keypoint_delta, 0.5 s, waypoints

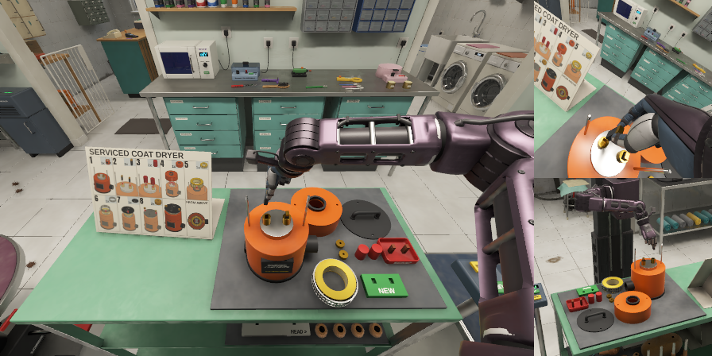R 5 368 360, -22 96 -18, -4 17 98, 1, tips 14 30 104, 14 51 105, 6 38 53, -9 35 47, -18 35 43. Base. Camera 653, 0 66 75, 100 0 0

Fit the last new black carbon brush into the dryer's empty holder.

R504524501496500505496499496t502514495i502486495m500500501r500500500l500500500 B500500500
